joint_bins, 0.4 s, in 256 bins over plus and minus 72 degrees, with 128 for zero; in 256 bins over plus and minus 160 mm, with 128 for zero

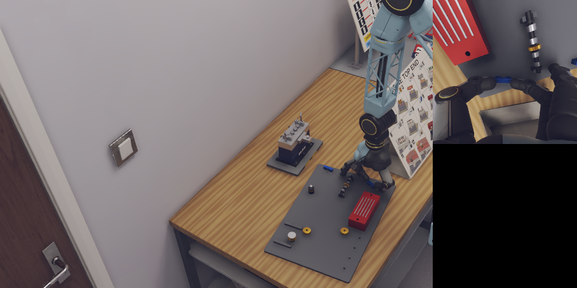R joints 6 39 0 137 0 1 6, 494 -45 22, 4 -1 -100, 98 -21 5, 26, tips 0 -29 158, 30 97 175, 0 20 161, -30 95 176. Torso joints 556. Camera -174 1180 1424, 58 -50 -65, -73 -66 -14

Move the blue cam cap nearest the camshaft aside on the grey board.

128 124 128 129 128 132 128 60 128 125 128 128 137 122 128 133 128 128 139 122 128
